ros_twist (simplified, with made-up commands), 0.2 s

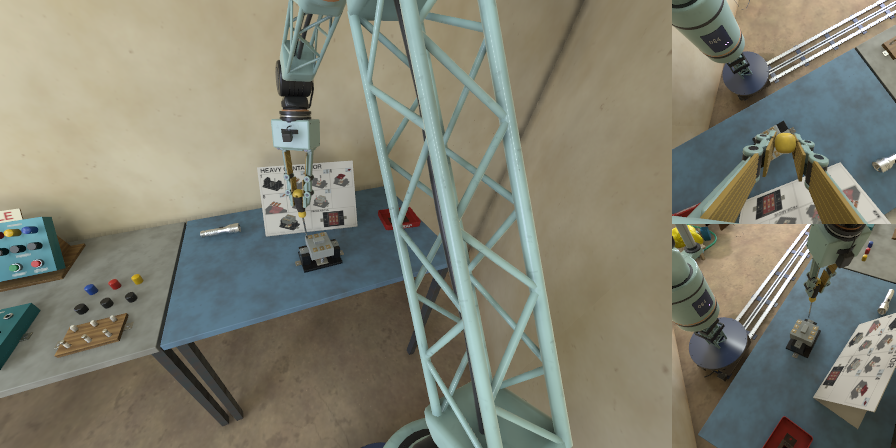R 749 54 294, -19 8 -98, 63 78 -6, 32. Base. Head -20 38. Camera 61 180 725, 74 -27 -61, -34 -94 0

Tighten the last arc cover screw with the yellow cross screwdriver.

twist: {linear: {x: 0.004, y: 0.021, z: -0.065}, angular: {x: 0.23, y: -0.05, z: 0.78}}
gripper: {position: 0.000}
cmd_vel: {linear: {x: 0.000, y: 0.000}, angular: {z: 0.00}}
head: {pan: 0.00, tilt: 0.00}
